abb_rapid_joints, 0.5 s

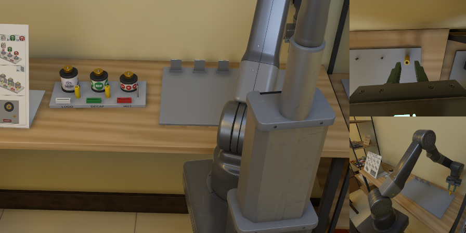R joints 26 53 68 0 60 -20, 570 -319 72, 0 0 -100, -11 -99 0, 32. Torso joints 442. Base. Camera -807 298 975, 77 -12 -62, -14 -99 1
MoveAbsJ [25.8,52.8,67.7,0.1,59.5,-19.8], vmax, fine, tool0;
g_MoveTo 31.9;
Set_torso [442.1];
Set_base [0.0,0.0,0.0];

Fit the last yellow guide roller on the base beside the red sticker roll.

MoveAbsJ [25.7,53.3,68.6,0.4,57.8,-19.3], vmax, fine, tool0;
Set_base [0.0,-0.1,0.0];
